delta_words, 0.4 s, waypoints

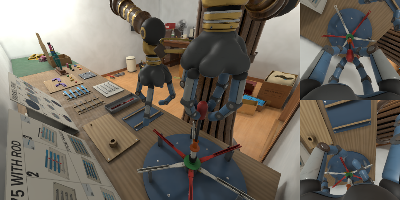R 8 326 491, 0 100 0, 97 0 -25, 27, tips 0 -23 162, 146 0 157, 0 23 163, -146 0 158. L 126 206 279, 0 100 1, -57 0 82, 33, tips 0 26 179, 26 0 178, 0 -26 179, -25 0 179. Base. Camera 484, -2 53 85, 100 5 0

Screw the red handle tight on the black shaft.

R open 1t500500500i499500500m500500499r500500501 L right 0 ccw 47t500500501i499500501m500500500r500500500 B500500500
